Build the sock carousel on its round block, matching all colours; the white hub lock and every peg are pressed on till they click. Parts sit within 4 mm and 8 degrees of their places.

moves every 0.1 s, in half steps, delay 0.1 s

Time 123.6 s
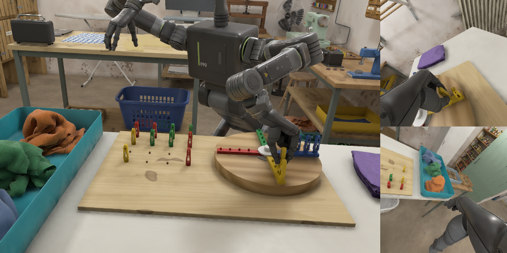C525 R438558560500600500438500422096t515488623i521606624m504606625r487607622l472604602e415529646 L565602429505598484400504493000t515464624i516443625m506455563r490457556l478458550e588542492

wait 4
L499496504
hold
hold
hold
L499504502502502501500
L497510501502504501500
L499512502502504501500
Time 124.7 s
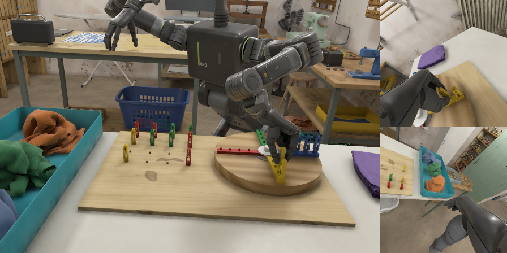C525 R438558560500600500438500422096t515488623i521606624m504606625r487607622l472604602e415529646 L564602429505599484400504494000t515464624i516443625m506455563r490457556l478458550e588542492

L499512502
L501512503
L501516503
L501518503
L501522503
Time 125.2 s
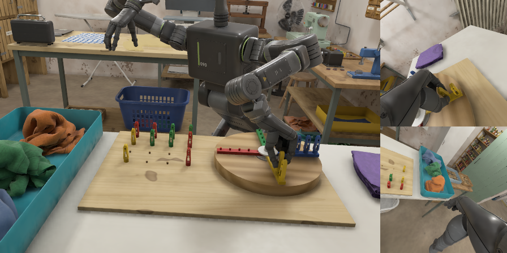C525 R438557560500600500438500422096t515488623i521606624m504606625r487607622l472604602e415529646 L564605429505599484400504495000t516464624i516443625m506455563r490457556l478458550e588544492

L502520501
hold
hold
hold
L501504503t501492498i501509497
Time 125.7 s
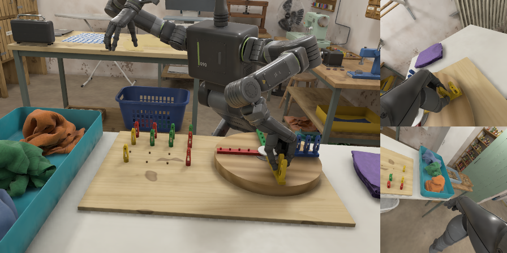C525 R438558560500600500438500422096t515488623i521606624m504606625r487607622l472604602e415529646 L564607429505599484400504495000t516463624i517443625m506455563r490457556l478458550e588544492

L501498503t500497499i500503499
L502494501t500501500i500499500
L501492503t500501500i500499500
L501478503t500502500i500498500
L501462503t500502500i500498500
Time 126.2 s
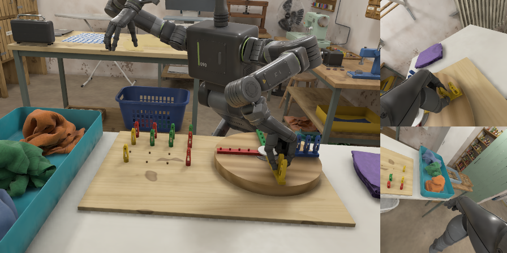C525 R438558559500600500438500422096t515488623i521606624m504606625r487607622l472604602e415529646 L564606429505599485400504496002t516465624i516442626m506455563r490457556l478458550e588544492

L501438503t500506500i499493500m500500502r500501501l500501501e501472507
L496424505500502500500t500511500i499488500m500499504r500501502l501503503e496464509
L468416511500508500500t500511500i499488500m500500505r500502506l500501504
L435428517500516500500m500502507r500501504l501502504
L400458522500532500500r500501507l500501505
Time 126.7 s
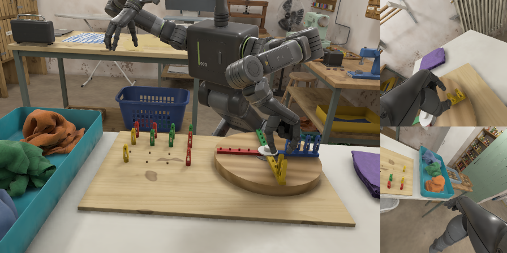C525 R439558560500600500438500422096t515488623i521606624m504606625r487607622l472604602e415529646 L562592430504599485400504497017t516475624i515431626m506454567r490458558l478460553e588538493

L381492527500548500500r500501505
L371512530499560502500m500500502l500500503e461490501
L373518531499566502500m500500502r500500502e462490502
L376518530499568502500m500500502r500500501l501500502e464492503
L376518530501568503500e461498501
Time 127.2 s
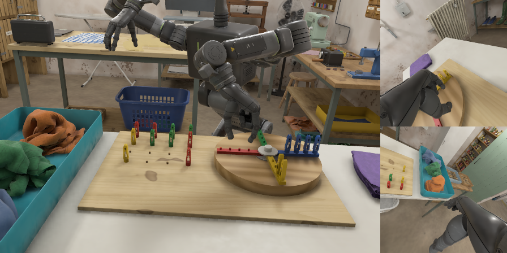C525 R438558560500600500438500422096t515488623i521606624m504606625r487607622l472604602e415529646 L534589436497599484407503537021t515479624i515427626m506457573r490460565l478461558e578534494

L376518530501568503500e459502501
L377520528501568503500e459506501
L377518528501568503500e454508501
L377518528501568503500e454512501
L377520528501568503500e454516503
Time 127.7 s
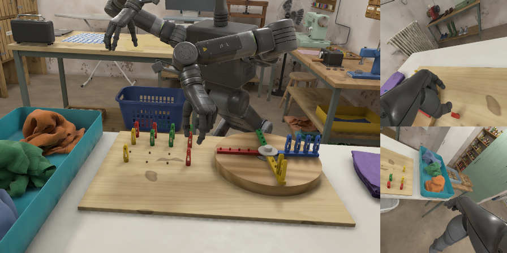C525 R438558560500600500438500422096t515488623i521606624m504606625r487607622l472604602e415529646 L500595444488599491447502585021t515479624i515427626m506457574r490460566l479461560e566535495

L376518525501568503500
L377518526501562503500
L383516524501554503500
L397514521499540502500
L413514519499526502500e432522518
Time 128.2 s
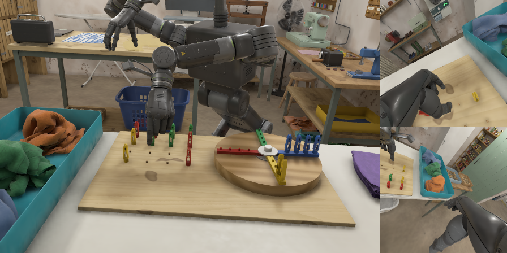C525 R438558560500600500438500422096t515488623i521606624m504606625r487607622l472604602e415529646 L473599450485599499492500600021t515479624i515427626m506457574r490460566l479461560e554539496

L436514515499512502500
L459514510
L481510503
hold
hold
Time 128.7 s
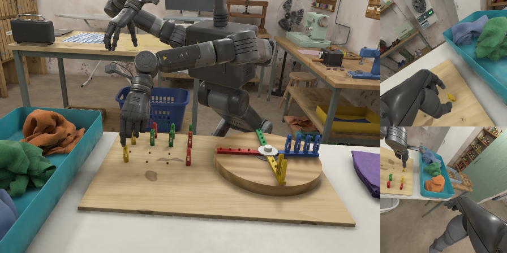C525 R438558560500600500438500422096t515488623i521606624m504606625r487607622l472604602e415529646 L457603453485599500504500600021t515479624i515427626m506457574r490460566l479461560e542544499

hold
hold
L502498501
L502502501t500498501i500504500
L502520501t500496501i500506500
L504540500t500496500
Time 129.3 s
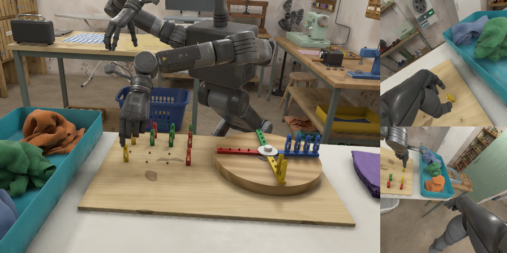C525 R438558560500600500438500422096t515488623i521606624m504606625r487607622l472604602e415529646 L457604453484599500504500600020t516478625i515429626m506457574r490460566l479461560e542544499

L504552500t500494500i500506500
L503550499t499494500i500506500
L502540501i500506500
L502526501t499495500i500506500
L504512501t500494500i500506500e493502501
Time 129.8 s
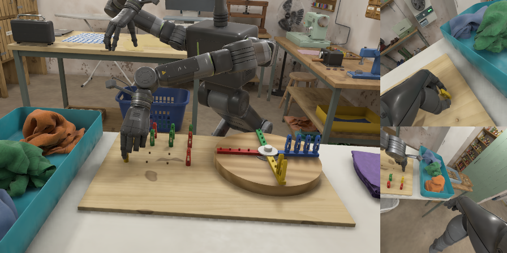C525 R438558560500600500438500422096t515488623i521606624m504606625r487607622l472604602e415529646 L458616453484599500504500600007t515470625i515439626m506457574r490460566l479461560e542551499

L504504501t500494500i501507500
Lt500494500i501507500
Li500502499
Lt501494498i501507497l500500499
L501498503t501490496i502512495m500500497r500500497l500500498
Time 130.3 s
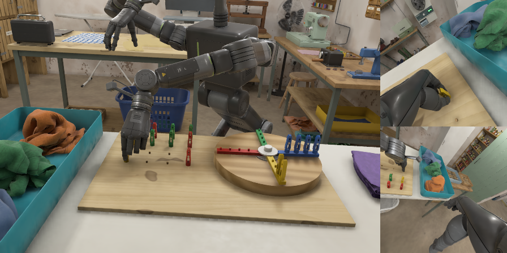C525 R438558560500600500438500422096t515488623i521606624m504606625r487607622l472604602e415529646 L458617453484599500504500600000t515465625i516442627m506457574r490460566l479461560e541550499

L502484501t502486494i503515494l501500497
L506468500500498500500t501487495m500500497r500500497
L522454498500496500500m500500497r500500497l501499497
L547452495500492500500m500500497r500500497
L578460488500480500500t502487496m500500497r500500497l500500498
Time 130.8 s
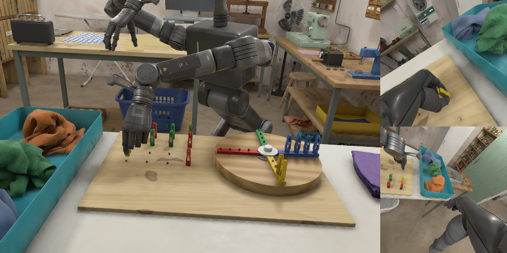C525 R438558560500600500438500422096t515488623i521606624m504606625r487607622l472604602e415529646 L460611453484599500502500600000t515464624i517444626m506457570r490460562l479461556e543547498

L603472485500466500500m500500497r500500497l500500498e568470482
L619482483500452500500e566470486
L621482484500442500500m500500497r500499497l500499498e558474491
L621484484500436500500e552482493
L621484484498434499500e545486495
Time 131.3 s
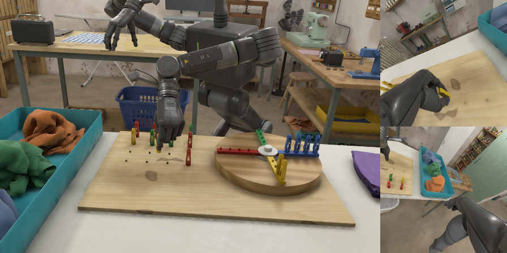C525 R438557560500600500438500422096t515488623i521606624m504606625r487607622l472604602e415529646 L485605449485599494467501594000t515464624i517444625m506457565r491459558l479460553e559540494

L621488484499434497500i501513495m500499498r499499499l500499499e543490496
L620484486501434498500e543494496
L620486486501436498500e543494496
L621484484499436497500t503487496m500499499r500499499l500499499
L619486483499434497500
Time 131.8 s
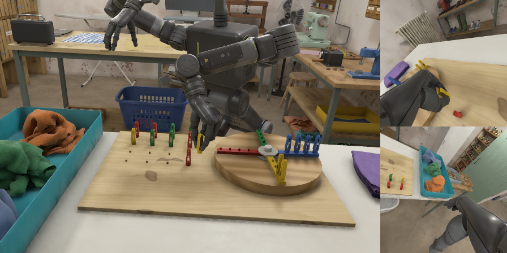C525 R438558560500600500438500422096t515488623i521606624m504606625r487607622l472604602e415529646 L515602444491599486423502564000t515464624i516444625m507455563r490458557l478459552e571537493

L619484483499434497500
L619484483501434498500
L619484483501436498500e540504501
L619486483501442498500e542504502
L614486484499452497500e544504503
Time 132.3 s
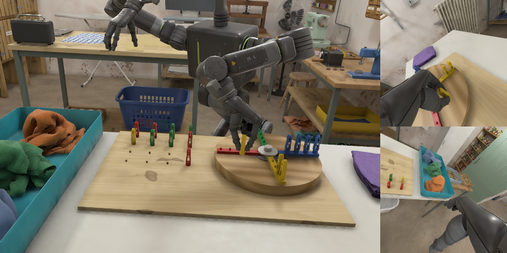C525 R438558560500600500438500422096t515488623i521606624m504606625r487607622l472604602e415529646 L544598439500599483401503515000t516464624i516444625m507455563r490458556l478458551e582538493

L600494487498466499500e546506503
L582502490498480499500
L552514495500490500500
L527524498
L509518499
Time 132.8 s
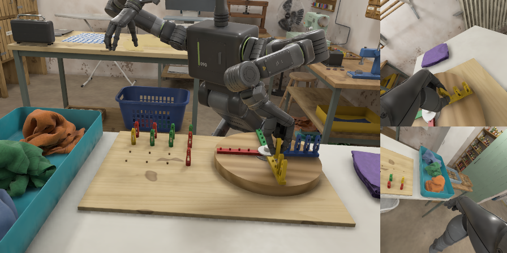C525 R439557560500600500438500422096t515488623i521606624m504606625r487607622l472604602e415529646 L564600436504599484400503492000t516464624i516444625m507455563r490458556l478458551e594540493

L502506501
hold
hold
hold
L499504502502504501500
L499510502503508503500
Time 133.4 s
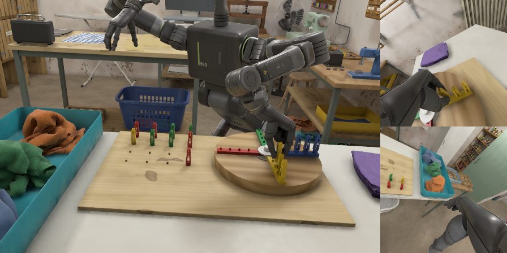C525 R438558560500600500438500422096t515488623i521606624m504606625r487607622l472604602e415529646 L564601436504599484400503493000t516464624i516444625m507455563r490458556l478458551e594541493

L500512500503508503500
L502510501
L501512503
L500516504
L499518502
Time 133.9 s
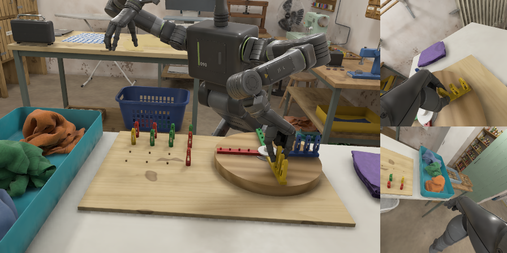C525 R438558560500600500438500422096t515488623i521606624m504606625r487607622l472604602e415529646 L564605436502599485400502497000t516464624i516444625m507455563r490458556l478458551e595542493

L499522502
L500522500
hold
hold
Lt500487496r500499500
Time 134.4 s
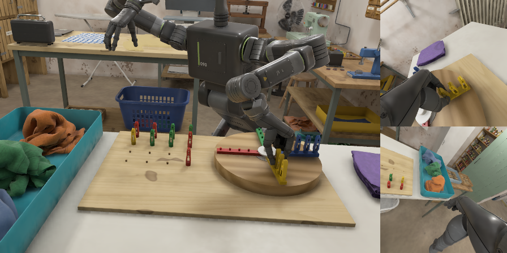C525 R438558560500600500438500422096t515488623i521606624m504606625r487607622l472604602e415529646 L564607436502599484400502497000t516464624i516444625m507455563r490457556l478458551e594543493

hold
L501506503t500493498i501507498
L501500503t501500500i500501500r500501500
L501496503t500501500i500499500
L501494503t500502500i500498500
L501488503t500502500i500498500
L501474503t500502500i499497500
L499454502t500508500i499491500m500502503r500501504l500501503
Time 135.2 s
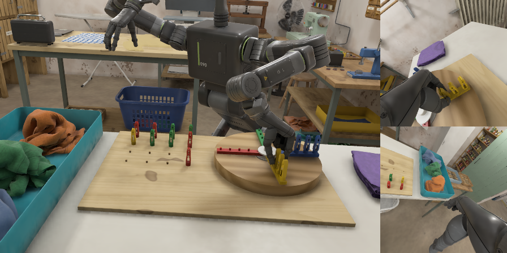C525 R438558560500600500438500422096t515488623i521606624m504606625r487607622l472604602e415529646 L564606436502599485400502497004t516467625i516442626m507455563r490458556l478458551e595543493

L499436502t499512500i499486500m500501504e501472509
L489424506500502500500t499510500m500501508r500503505l501502506e494466509
L470418516500506500500m500500505r500501505l500501503e485460509
L441432528500516500500m500500506r500500504l500500503
L408466541500528500500m500501504r500499503l500500502
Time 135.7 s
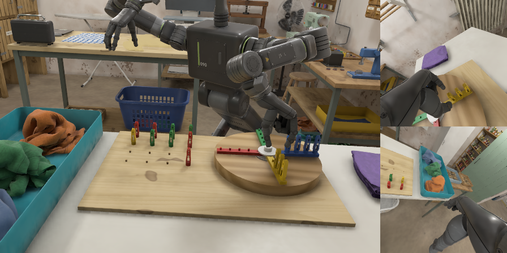C525 R438557560500600500438500422096t515488623i521606624m504606625r487607622l472604602e415529646 L562591437501599485400501498021t515478625i515428626m507456570r490461562l478460556e594536495

L388496548500542500500r500500502
L382512552500554500500m500500502r500500502
L385516551499560502500l500500501e461488500
L385518551499562502500e457488500
L385516551499564502500e454488501
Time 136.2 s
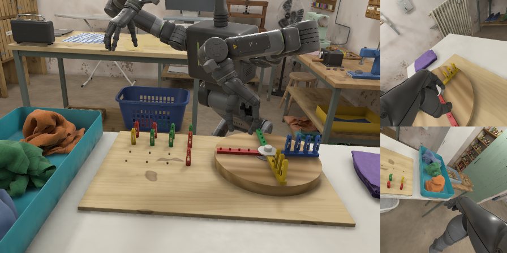C525 R438558560500600500438500422096t515488623i521606624m504606625r487607622l472604602e415529646 L536589448496599485406501534022t515479625i515427626m507457574r490460566l478460558e586533495

L385516551500564500500l501501501
L385518551501562503500
L385518549501562503500
L385518549501562503500e447502502
L385516549499564502500e445504504
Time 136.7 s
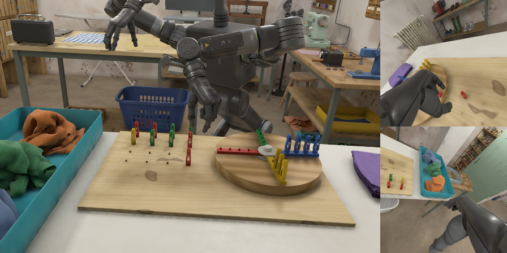C525 R438558560500600500438500422096t515488623i521606624m504606625r487607622l472604602e415529646 L505594461488599490441501581022t515479625i515427626m507457574r490460566l479461559e571532495

L385516549499564502500e444504505
L385516549499562502500e442512505
L389516546502558501500e439512508
L391518545502548501500e436514509
L404514539499536502500
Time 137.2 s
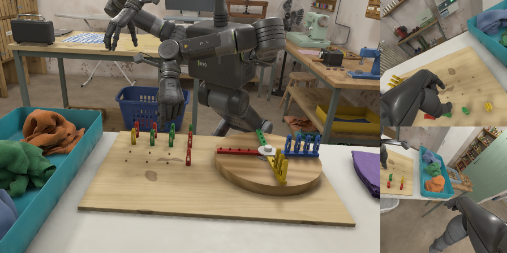C525 R438558560500600500438500422096t515488623i521606624m504606625r487607622l472604602e415529646 L476599473485599498488500599022t515479625i515427626m507457574r490460566l479461559e556534497

L419512534499522502500
L438510525499512502500
L458514518501506503500
L477512510
hold
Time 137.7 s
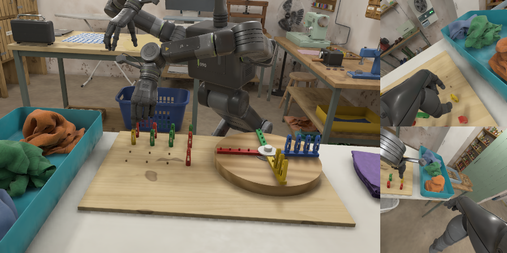C525 R438558560500600500438500422096t515488623i521606624m504606625r487607622l472604602e415529646 L459603481485599501503500600022t515479625i515427626m507457574r490460566l479461559e545538500

L499500502
hold
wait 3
L505500498
hold
hold
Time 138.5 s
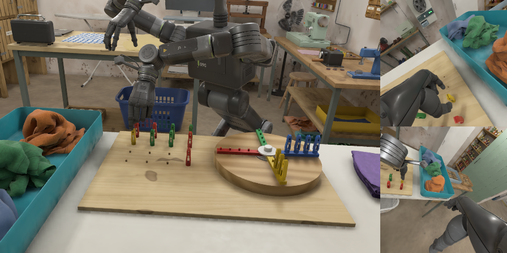C525 R438558560500600500438500422096t515488623i521606624m504606625r487607622l472604602e415529646 L459604481484599501503500600022t515479625i515427626m507457574r490460566l479461559e545538500

hold
L502518501t500496500i500504500
L502538501t500494500i500506500e489516500
L502554501498500499500i500506500
L503550499t500495500i500506500
L504540501t500495500i500506500
